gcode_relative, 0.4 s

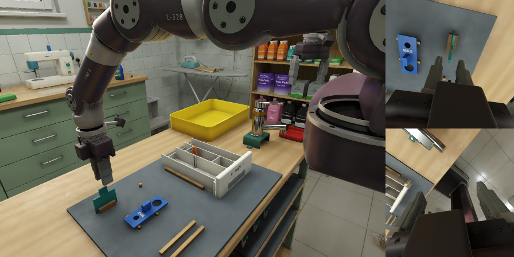R 267 -332 307, 1 0 -100, -65 -76 -1, 94. L 583 290 113, -1 -1 -100, 100 0 -1, 27. Base. Camera 59 506 473, 61 -69 -40, -76 -65 -3

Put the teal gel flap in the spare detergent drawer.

T1 G91 G1 X0.0 Y0.1 Z0.0
T2 G91 G1 X1.1 Y10.8 Z0.3 A0.1 B0.1 C-0.2 S30.4
